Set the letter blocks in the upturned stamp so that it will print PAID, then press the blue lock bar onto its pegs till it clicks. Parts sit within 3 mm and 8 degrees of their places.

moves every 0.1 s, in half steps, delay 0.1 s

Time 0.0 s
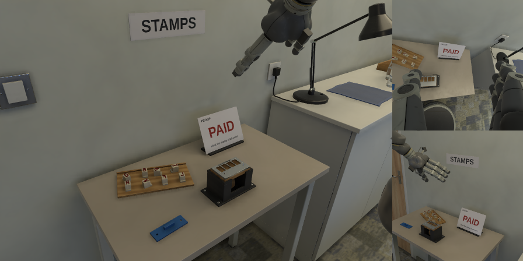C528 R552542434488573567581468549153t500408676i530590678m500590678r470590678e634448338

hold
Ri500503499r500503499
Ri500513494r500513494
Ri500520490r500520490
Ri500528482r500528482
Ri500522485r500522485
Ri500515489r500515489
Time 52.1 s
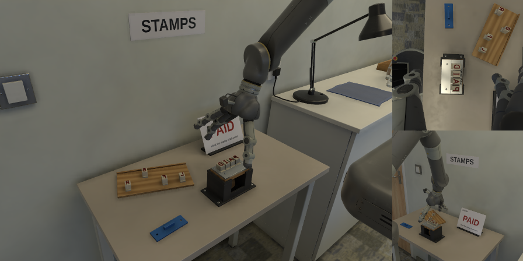C528 R530611429470594481440497580153t500409677i530625657m500589678r470622659e606470413

R463512458503518497500t500510499m500490499r500503497
R453514448506532494500t500509499m500490499
R454514447507540493500t500508500m500489500
R460512453507542496500t500507500m500488500e433484439
R465510461506540497500t500506500m500488500e443488444
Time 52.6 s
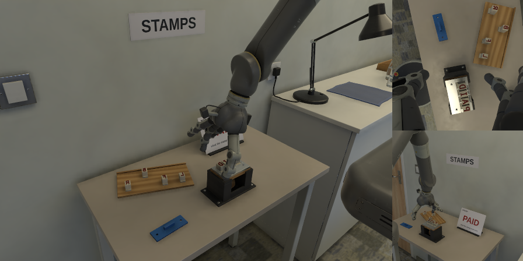C528 R519615417471595492463496593122t500425676i530624657m500570678r470621660e593468405

R471508467506536497500t500507500m500488500e446492444
R471508467504534499500t500507500m500488500
R470510465501534499500t500508500m500488500
R470510465500536497500t500509500m500488498e443502432
R467510465500538497500t500509500m500488493e445504431
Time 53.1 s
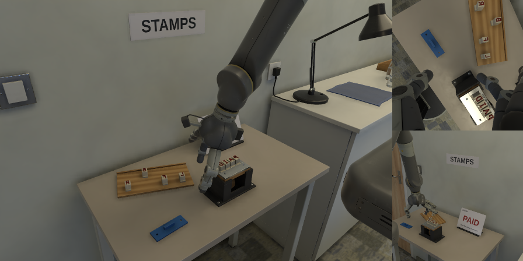C528 R510618408472596505497494600095t500434676i530624657m500552678r470621660e577466389

R463510461497540494500t500510499m500488487e445510431
R460512455493544493500t500510499m500487484e446516432
R457514455490546490500t500510500m500490489e448522437
R458516457488548487500t500510497m500497494e447528445
R460520458488548487500t500512490m500498498e447532456
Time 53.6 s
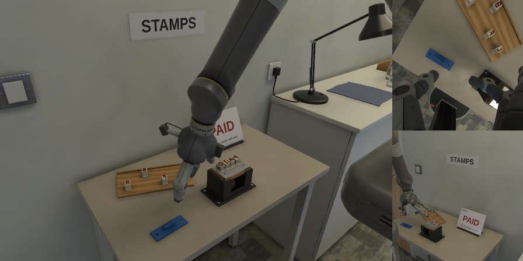C528 R500621396482598508538499592062t500447676i530624657m500533661r470621660e562469372

R463526461486546486500t500512486e448540466
R464538465488542484500t500512485e444550473
R468550470490538484500t500508494m500498500
R476558478493528490500t500500504i500495504m500495499r500501499
R486560486496516496500t500497502i500501500m500499500r500504497
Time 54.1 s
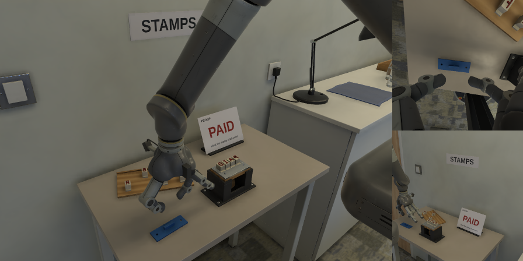C528 R491630387498600502570500571044t500464660i530624657m500531660r470621660e547482362

R496544496499508499500t500501496m500501500
R499528499t500503494
R500512500t500504496
Rt500499501i500498502m500497500r500499500
Rt500501500i500499500m500500501r500500499
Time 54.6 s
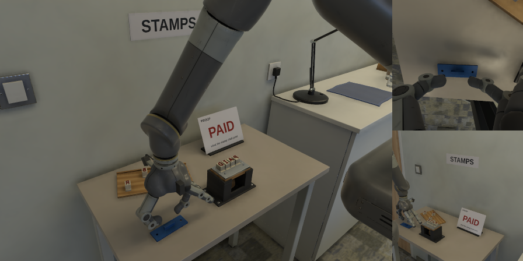C528 R489641385500600500576500565042t500466658i530625656m500531660r470624657e540491362

R501500499t500501500r500501499
R501502499i500501499m500502500
R503514500m500501500
R503526500
R501530501
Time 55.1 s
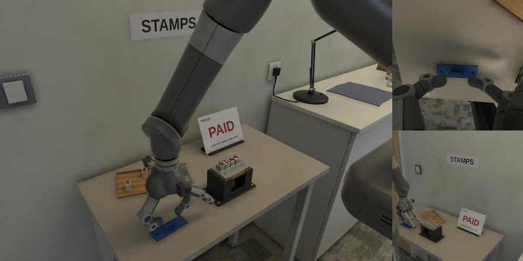C528 R489642385500600500576500565042t500466658i530625656m500531660r470625656e540491362

R500528500
R500522500
R500516500
hold
hold
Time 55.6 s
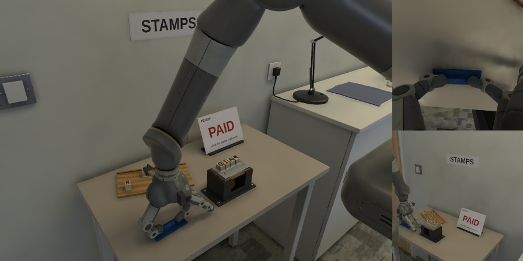C528 R489650385500600500576500565042t500466658i530625656m500531660r470625656e537496364

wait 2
Rt500505500m500496500
Rt500506500m500490500
Rm500495500
Rt500504500m500495500
Rt500499499i500499501m500499499
